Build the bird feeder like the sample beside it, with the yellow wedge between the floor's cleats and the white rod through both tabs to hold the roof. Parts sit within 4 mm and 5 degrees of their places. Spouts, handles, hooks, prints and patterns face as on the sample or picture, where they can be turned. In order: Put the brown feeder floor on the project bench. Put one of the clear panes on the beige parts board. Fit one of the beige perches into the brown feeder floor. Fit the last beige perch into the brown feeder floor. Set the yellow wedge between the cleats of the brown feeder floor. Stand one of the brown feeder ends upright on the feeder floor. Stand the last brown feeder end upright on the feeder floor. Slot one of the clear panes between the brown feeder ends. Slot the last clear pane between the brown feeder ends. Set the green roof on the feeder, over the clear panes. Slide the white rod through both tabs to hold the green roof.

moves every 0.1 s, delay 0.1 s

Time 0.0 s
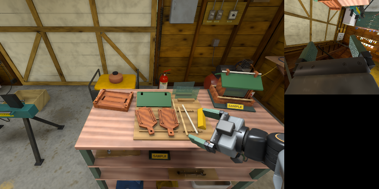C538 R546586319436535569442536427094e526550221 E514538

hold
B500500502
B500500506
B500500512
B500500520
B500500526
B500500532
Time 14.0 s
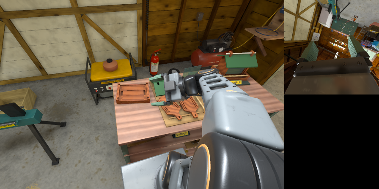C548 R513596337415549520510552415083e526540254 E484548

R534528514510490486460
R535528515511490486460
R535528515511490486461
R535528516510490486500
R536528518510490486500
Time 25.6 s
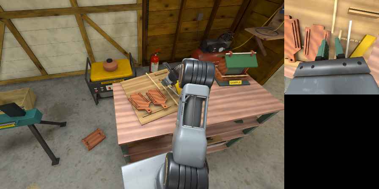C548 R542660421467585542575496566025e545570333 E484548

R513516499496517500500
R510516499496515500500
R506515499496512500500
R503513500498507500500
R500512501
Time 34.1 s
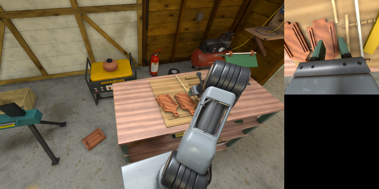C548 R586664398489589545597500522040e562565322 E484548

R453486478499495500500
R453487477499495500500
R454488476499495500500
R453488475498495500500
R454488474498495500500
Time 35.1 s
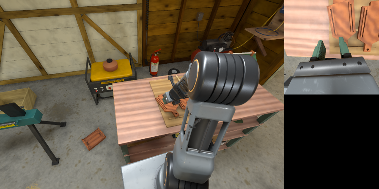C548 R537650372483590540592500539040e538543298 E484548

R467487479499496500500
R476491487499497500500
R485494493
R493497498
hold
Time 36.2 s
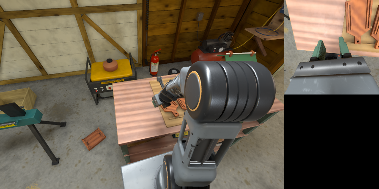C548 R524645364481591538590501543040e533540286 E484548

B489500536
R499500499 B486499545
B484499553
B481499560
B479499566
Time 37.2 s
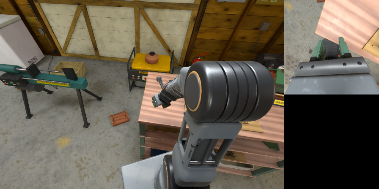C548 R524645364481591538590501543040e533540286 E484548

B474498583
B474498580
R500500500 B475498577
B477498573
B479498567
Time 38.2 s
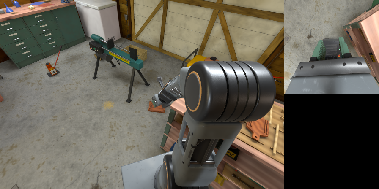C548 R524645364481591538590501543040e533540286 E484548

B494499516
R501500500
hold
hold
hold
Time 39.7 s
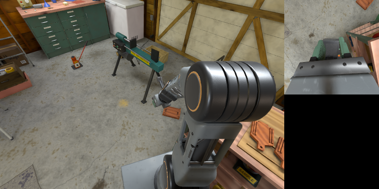C548 R524645364481591538590501543040e533540286 E484548

B568505559
B569505560
B567505557
B563504550
B557503547
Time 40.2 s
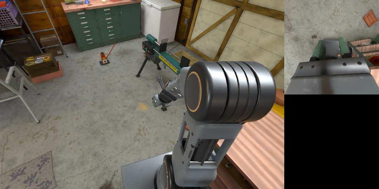C548 R524645363481591538590501543040e533540286 E484548

B550503541
B540502533
B531502524
B520501514
R501500500
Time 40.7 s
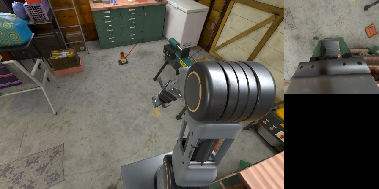C548 R524645363481591538590501543040e533539286 E484548

R502499499 B503501496
B505501491
B511501484
B516501475
B520500465
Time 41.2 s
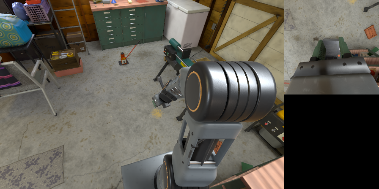C548 R524645364481591538590501543040e533539286 E484548

B525500457
B529500450
B533499443
R501500500 B536498434
B539498430
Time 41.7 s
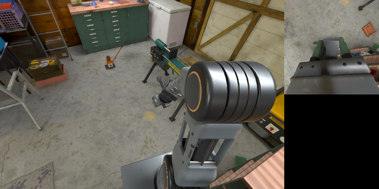C548 R524645364481591538590501543040e533539286 E484548

B543497427
B546497422
B549496417
R501501501 B551495414
B553495411
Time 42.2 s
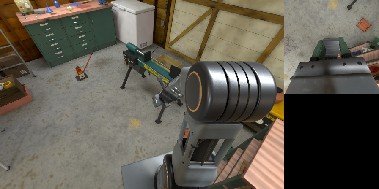C548 R524645364481591538590501543040e533539286 E484548

B554495413
B555494412
B555494411
B556494413
B556494415
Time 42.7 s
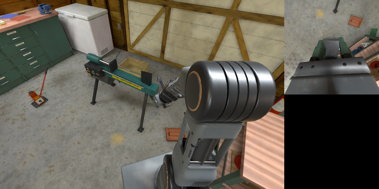C548 R524645364481591538590501543040e533540286 E484548

B555494415
B554494418
B552495422
B551495425
B548495428
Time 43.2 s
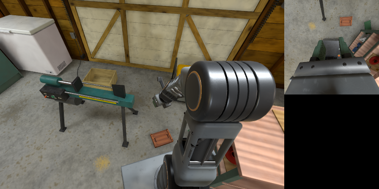C548 R524645364481591538590501543040e533540286 E484548

B546496431
B542496436
B539497442
R500499499 B536497446
B533497453
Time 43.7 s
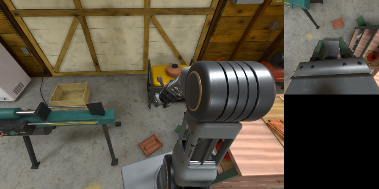C548 R524645364481591538590501543040e533540286 E484548

B528498459
B524498469
B519498475
R499500500 B515499481
B511499487
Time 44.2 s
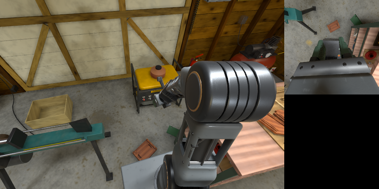C548 R524645364481591538590501543040e533540286 E484548

B506499492
hold
hold
hold
hold
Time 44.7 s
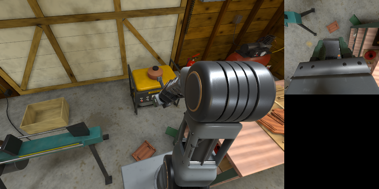C548 R524645364481591538590501543040e533540286 E484548

B500500500
R500501500
R500504500e500504500
R500508500e500508499
R500511500e500512499
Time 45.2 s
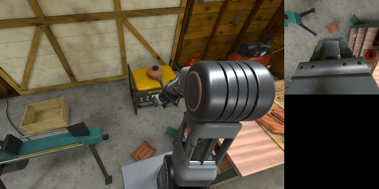C548 R524645364481591538590501543040e533540286 E484548

R500513500e500514499
R500516500e500517499
R500520500e500520500
R500523500e500522502
R500526500e500522504
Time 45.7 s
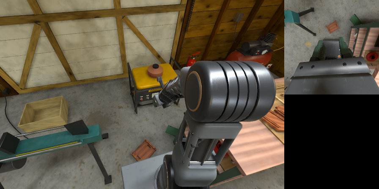C548 R524645364481591538590501543040e533540286 E484548

R500526500e500522504
R500524500e500522502
R500521500e500521500
R500520500e500521499
R500520500e500521499
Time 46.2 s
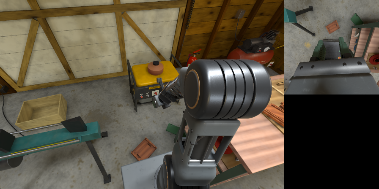C548 R524647364481591538590501543040e533540288 E484548

R500521500e500521500
R500520500e500521500
R500521500e500521500
R500521500e500521499
R500522500e500522500
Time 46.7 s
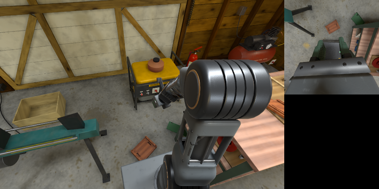C548 R524647364481591538590501543040e533540288 E484548

R500521500e500522499
R500522500e500522500
R500521500e500521500
R501521500e500521500
R501522500e500521501
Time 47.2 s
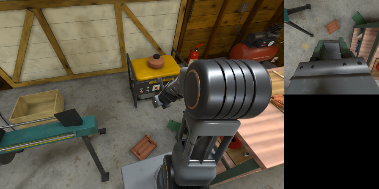C548 R524647364481591538590501543040e533540288 E484548

R500522500e500521501
R500521500e500521500
R500520500e500521499
R500520500e500521499
R500520500e500521499
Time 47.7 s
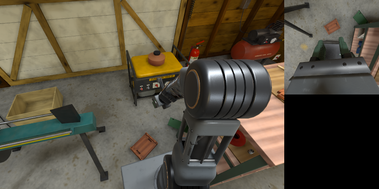C548 R524647364481591538590501543040e533540288 E484548

R500521500e500521500
R500521500e500521500
R500522500e500521501
R500521500e500521500
R500521500e500521500
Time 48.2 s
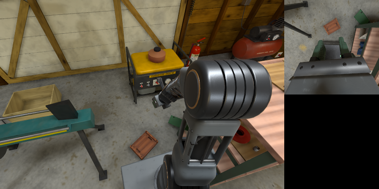C548 R524647364481591538590501543040e533540288 E484548

R500519500e500521498
R500521500e500521500
R500522500e500521501
R500521500e500521500
R500521500e500521499
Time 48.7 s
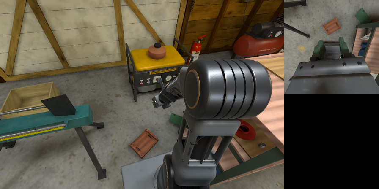C548 R524647364481591538590501543040e533540288 E484548

R500521500e500521499
R500522500e500521500
R500521500e500521500
R500520500e500521499
R500519500e500521499
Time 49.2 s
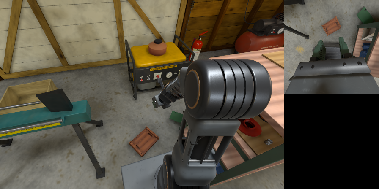C548 R524647364481591538590501543040e533540288 E484548

R500519500e500521498
R500517500e500520496
R500514500e500518496
R500510500e500512497
R500506500e500507500
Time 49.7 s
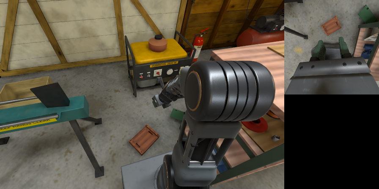C548 R524645364481591538590501543040e533540286 E484548

hold
R500502500
hold
hold
hold
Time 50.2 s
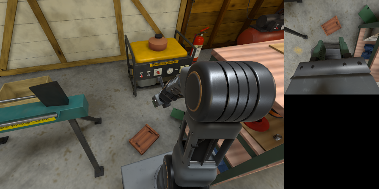C548 R524645364481591538590501543040e533540286 E484548

R498504504499499500500
R494510509497499499500
R489520516495498499500
R484529521494496498500
R480539524493495498500
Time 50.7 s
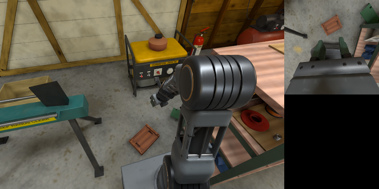C548 R521651369481593533589502545040e532541293 E484548

R477544523492496497500
R476547521492496497500
R476548517493495497500
R477550512494495497500
R477551508494496496500
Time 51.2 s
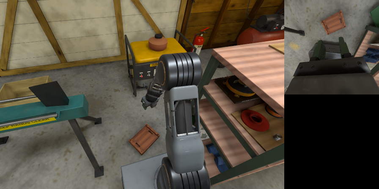C548 R509675379484597518585504552040e525556320 E484548

R478552505494496496500
R478553502495496496500
R480553498495496496500
R481553495495496496500
R483554491496496496500
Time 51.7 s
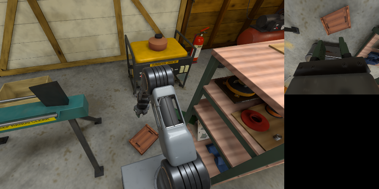C548 R498702381491599506581503558040e515578336 E484548

R484554488496496496500
R485553485496496496500
R487552483496496496500
R490552480496496496500
R491552478497496496500
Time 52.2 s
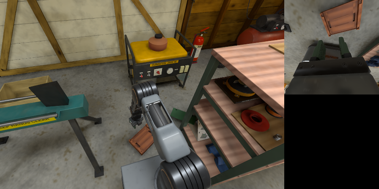C548 R490731374499600498577502564040e504602342 E484548

R493550476497496496500
R495549474497496496500
R498545474498496497500
R499539476498497497500
R500528482499498498500
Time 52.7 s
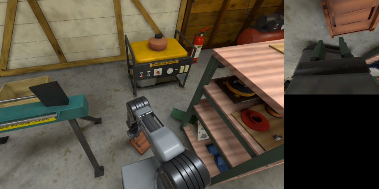C548 R487757361507600493572500569040e497626340 E484548

R500516489499499498500
R500507495
R500502499500500500500
hold
hold
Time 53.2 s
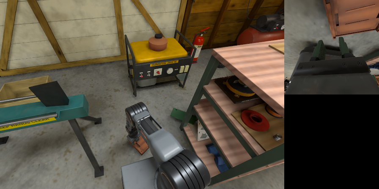C548 R487763357509599491571499570040e496634338 E484548

hold
R500504500e500504500
R500512500e500512500
R501521499e500521500
R500526500e500526499
R500526500e500526499
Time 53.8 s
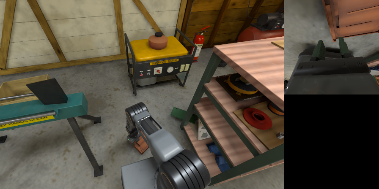C548 R487764357509599491571500570040e496633338 E484548

R500524500e500524500
R500522500e500522500
R500521500e500521500
R500517500e500516501
R500508500e499509502
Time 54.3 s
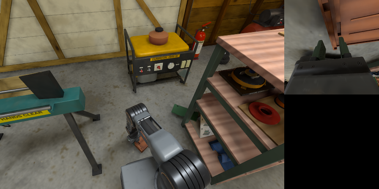C548 R487765356509599491571500570040e496634337 E484548

hold
hold
hold
R500501500
hold
R500505501
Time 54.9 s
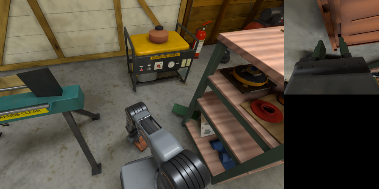C548 R487763357509599492571500570040e496633338 E484548

R499510502
R499515502
R499517501
R500517500
R500514500
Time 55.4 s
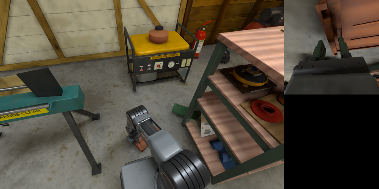C548 R487768357509599491571500570040e496640336 E484548

R500512500
R500510500
R500506500
hold
hold
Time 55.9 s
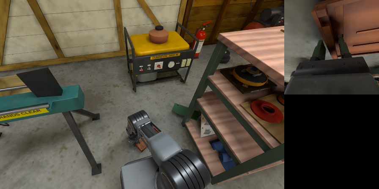C548 R487774357509599491571500570040e498647334 E484548

R500500500500499500460
hold
hold
hold
hold
hold
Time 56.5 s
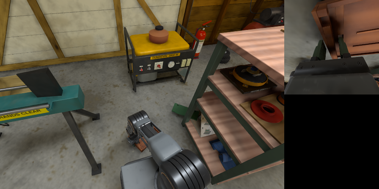C548 R487774357509599491571500571033e498647334 E484548

hold
hold
hold
R500497501
R500494501
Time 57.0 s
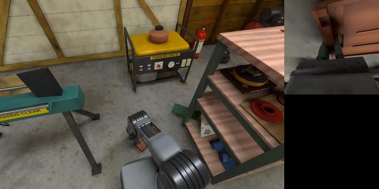C548 R487774357509599491571500571018e498647334 E484548

R500491501
R500489500
R500486501
R500487500502500498500
R500488501
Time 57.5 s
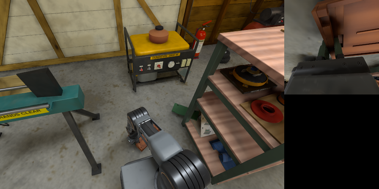C548 R487769357508599491571501571018e497642336 E484548

R500490500
R500493501
hold
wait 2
R500497501
R500494501e500494500
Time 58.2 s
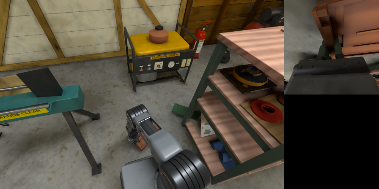C548 R487766357509599491571500571018e496638337 E484548

R500491501e500494501
R501488500e500488500
R501485500e499485500
R500481501e499481500
R500479501e499479500
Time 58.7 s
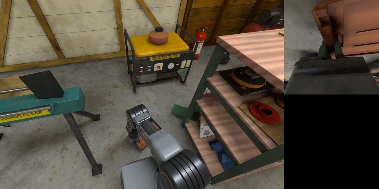C548 R487766357508599491571500571018e496637337 E484548

R500476500e499476501
R500473500e499473501
R500475500e499474501
R500477501e499477500
R500478501e500478500
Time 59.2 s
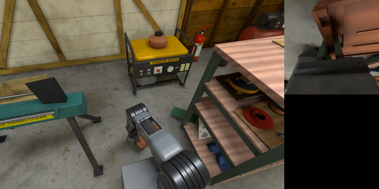C548 R487764357508599491571500570018e496635337 E484548

R500477501e500478500
R500476501e499477500
R500476500e499476500
R500476501e499476500
R500479500e500479500
